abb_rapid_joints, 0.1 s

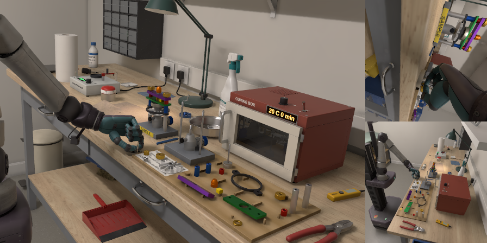R joints -71 17 -48 130 -94 47 68, 473 -9 23, 23 -87 -43, 97 25 2, 0, tips 18 38 106, 19 52 108, 6 45 62, -10 43 55, -22 41 51. Torso joints 521. Base. Camera -73 -907 456, 58 75 -31, 80 -59 7
MoveAbsJ [-71.2,16.8,-47.6,129.8,-94.1,46.9,68.2], vmax, fine, tool0;
g_MoveTo 0.0;
Set_thumb [17.6,37.9,106.3];
Set_index [19.4,51.7,108.2];
Set_middle [6.3,45.2,62.3];
Set_ring [-9.7,43.5,55.5];
Set_little [-22.1,41.5,50.9];
Set_torso [520.9];
Set_base [0.0,0.0,0.0];

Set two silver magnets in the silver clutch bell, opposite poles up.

MoveAbsJ [-70.5,15.0,-47.6,129.5,-92.5,45.2,66.9], vmax, fine, tool0;
Set_thumb [18.0,42.6,104.3];
Set_index [20.2,47.0,105.3];
Set_middle [6.3,44.4,63.1];
Set_ring [-9.8,43.7,55.3];
Set_little [-21.5,40.6,51.6];
